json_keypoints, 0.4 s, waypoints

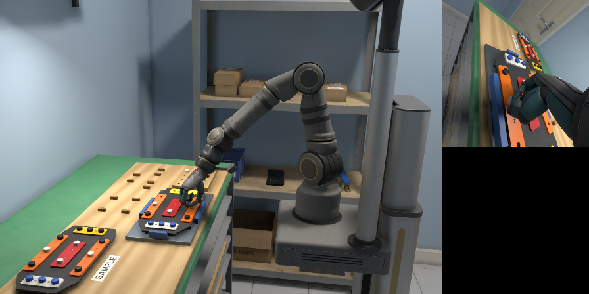R 428 99 46, 2 0 -100, 71 70 1, 0, tips 14 34 89, 16 43 90, 6 37 63. Base. Camera 155 1283 608, 15 -94 -30, -99 -16 1
{"arm": {"points": [425.5, 98.6, 165.7, 420.4, 91.8, 45.6, 434.7, 105.8, 45.9], "thumb": [14.1, 33.6, 89.1], "index": [16.3, 42.6, 89.7], "middle": [5.5, 36.5, 62.7]}, "base": [0.0, 0.0, 0.000]}

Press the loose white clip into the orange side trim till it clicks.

{"arm": {"points": [425.6, 98.9, 153.3, 420.0, 91.8, 33.2, 434.2, 105.8, 33.3], "thumb": [15.1, 30.7, 90.3], "index": [16.3, 43.9, 91.0], "middle": [5.5, 36.9, 62.9]}, "base": [0.0, -0.1, 0.000]}
